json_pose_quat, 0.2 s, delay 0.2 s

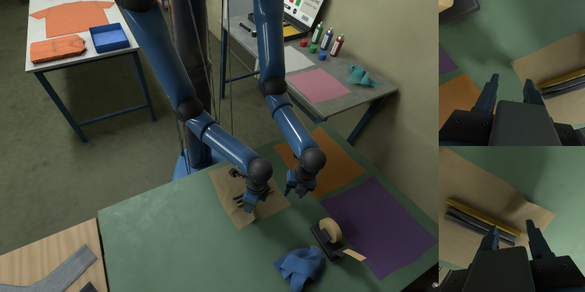R 555 -38 212, 0 0 -100, 65 -76 0, 50. L 589 131 215, 0 0 -100, -57 -82 0, 46. Base. Camera 834 -309 1007, -56 27 -78, 42 91 2
{"right": {"position": [0.555, -0.038, 0.212], "rotation": [0.001, -0.937, -0.349, 0.001], "gripper": 0.050}, "left": {"position": [0.589, 0.131, 0.215], "rotation": [0.002, -0.954, 0.299, 0.002], "gripper": 0.046}, "base": [0.000, 0.000, 0.000]}

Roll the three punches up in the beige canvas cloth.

{"right": {"position": [0.567, -0.053, 0.214], "rotation": [0.002, -0.974, -0.227, 0.001]}, "left": {"position": [0.592, 0.116, 0.210], "rotation": [0.003, -0.982, 0.190, -0.002]}}
